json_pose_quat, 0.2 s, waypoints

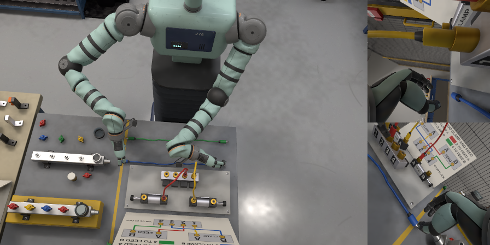R 484 -246 907, 4 -4 -100, 98 19 3, 23, tips 13 22 104, 18 57 106, 3 57 105. L 474 159 919, -29 66 -70, -56 -71 -43, 28, tips 12 -19 105, 18 -60 105, 3 -60 105. Base. Camera 859 -43 2120, -42 4 -91, -5 100 6
{"right": {"position": [0.484, -0.246, 0.907], "rotation": [0.029, 0.637, 0.770, -0.004], "gripper": 0.023, "thumb": [0.013, 0.022, 0.104], "index": [0.018, 0.057, 0.106], "middle": [0.003, 0.057, 0.105]}, "left": {"position": [0.474, 0.159, 0.919], "rotation": [0.306, -0.891, 0.232, 0.241], "gripper": 0.028, "thumb": [0.012, -0.019, 0.105], "index": [0.018, -0.060, 0.105], "middle": [0.003, -0.060, 0.105]}, "base": [0.000, 0.000, 0.000]}

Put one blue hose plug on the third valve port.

{"right": {"position": [0.484, -0.246, 0.902], "rotation": [0.029, 0.638, 0.770, -0.003], "middle": [0.003, 0.056, 0.105]}, "left": {"position": [0.471, 0.167, 0.905], "rotation": [0.298, -0.896, 0.220, 0.244], "thumb": [0.013, -0.019, 0.105], "index": [0.018, -0.059, 0.105]}}
